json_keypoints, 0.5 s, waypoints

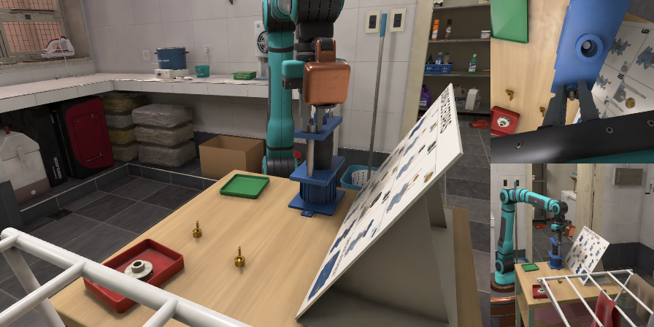R 683 115 998, 1 0 -100, -20 98 0, 18. Camera 1333 107 1170, -91 -18 -36, -18 98 -5
{"arm": {"points": [682.8, 115.4, 1118.2, 687.2, 96.6, 998.3, 679.7, 133.6, 998.2]}}

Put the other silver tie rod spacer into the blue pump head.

{"arm": {"points": [682.8, 115.4, 1117.0, 689.3, 86.3, 997.0, 677.5, 144.0, 996.9]}}
